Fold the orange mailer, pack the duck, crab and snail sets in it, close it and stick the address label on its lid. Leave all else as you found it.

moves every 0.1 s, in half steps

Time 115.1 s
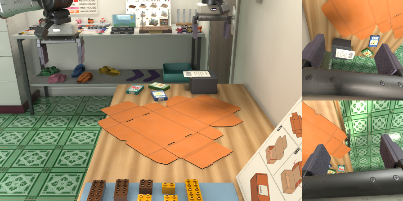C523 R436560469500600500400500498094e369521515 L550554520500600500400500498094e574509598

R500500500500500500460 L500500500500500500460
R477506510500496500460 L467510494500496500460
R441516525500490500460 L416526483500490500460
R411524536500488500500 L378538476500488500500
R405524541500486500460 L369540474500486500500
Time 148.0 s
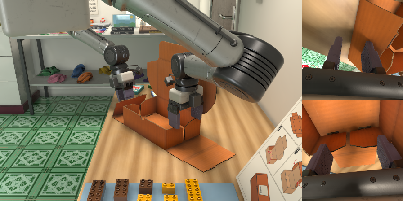C523 R526609469501600501578498563084e545543391 L475618529518596478560471425038e403540579

L487538510511500509500
L488532511511500509518
L490512510499500502500
L493492505486500491500
L499478494477500481500
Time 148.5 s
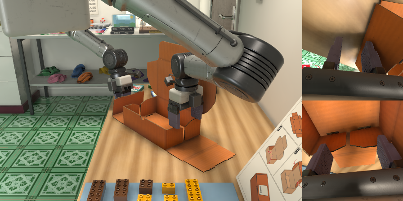C523 R526609469501600501578498563084e545543391 L473622532517596478560472425038e402540579

L508472483467500474500
L518470471463500470500
L527472463464500471500
L534476455469500475500e510502500
L536480452477500481500e521510496
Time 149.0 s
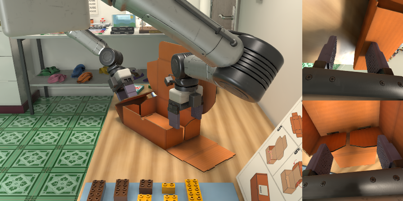C523 R525609468501600501578499563084e545543391 L479614523540576450548436440056e399537581

L537482451
L538484446503502503482
L538486446517502514500
L537488448526500521500
L530498460537498530500
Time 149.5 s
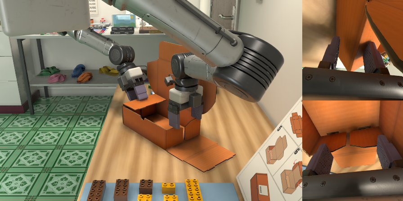C523 R526609468501600501578499563083e545543391 L489609510533584457552446434042e408545576

L519512474545498537500
L507526488551500542500
L501534496553500543500
L498538499544500535500e581524460
L497542500529500521492e554518469
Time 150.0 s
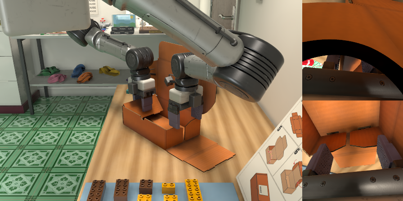C523 R526609468501600501578499563083e545543391 L491616508503600496562495422038e430554566

L495544503514500511500
L493540505
L493524502
L494514501
hold
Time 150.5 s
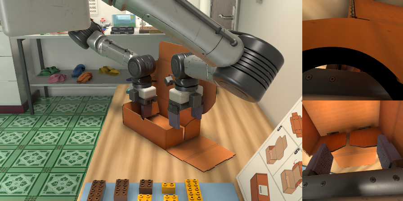C523 R526609468501600501578498563083e545543391 L491622509500600500562500422031e433556563

hold
hold
hold
L493508502500500500490
L491510505500500500490
L487514510502500501490
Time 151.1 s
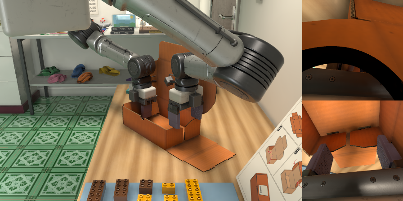C523 R526609468501600501578498563083e545543391 L491622509501600499562499422031e432556563

L483516515
L483518515
L487520510498502499490
L488518508500502500490
L488518508500502500490
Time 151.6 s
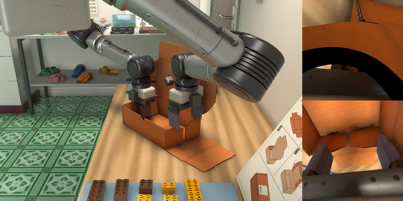C523 R526609468501600501578498563083e545543391 L490622510500600500562500422022e432556564

L488518508500500500490
hold
L492518504498502499492
L493516502498502499493
L496516499498502499495
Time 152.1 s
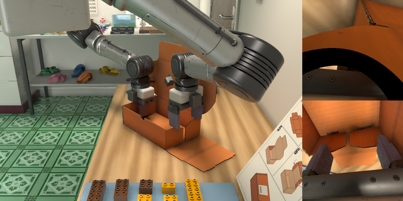C523 R526609468501600501578498563083e545543391 L490623511500600500563500422009e431556564

L496516499500502500495
hold
hold
hold
hold
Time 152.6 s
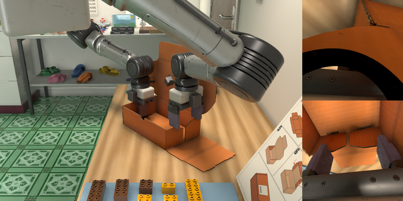C523 R526609468501600501578498563083e545543391 L489623511500600500563500422008e431556564

L496520499498502499506
L496524499
L496528499
L496532499
L496532499
